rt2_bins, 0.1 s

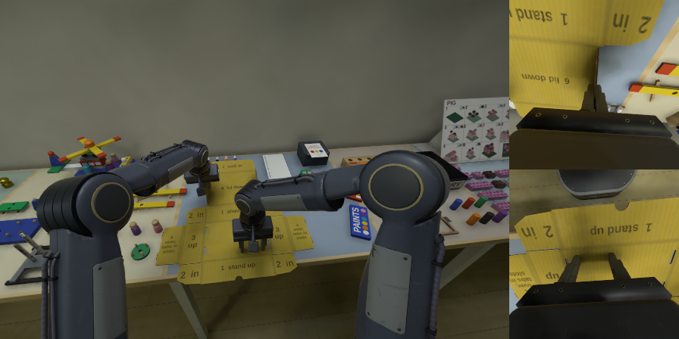R 425 -45 15, 1 0 -100, 0 100 0, 54. L 670 101 69, 40 -3 -92, 1 100 -3, 2. Base. Camera 58 -10 612, 78 -9 -62, -11 -99 0

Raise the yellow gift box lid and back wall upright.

0 128 128 128 128 128 128 130 120 129 137 128 114 128 255 128 128 128
